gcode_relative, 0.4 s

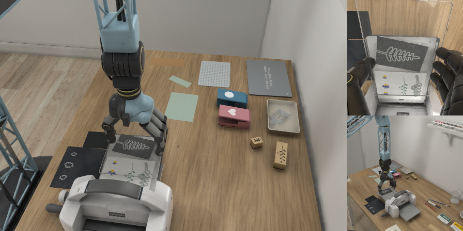R 528 -44 854, 0 0 -100, 100 2 0, 119, tips 0 -74 177, 30 68 179, 0 69 178, -30 69 178. Camera 735 -637 1557, -12 70 -70, 99 15 -1

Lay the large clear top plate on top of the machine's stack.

G91 G1 X-1.2 Y-13.1 Z-0.5 A0.5 B0.1 C0.5 S104.2
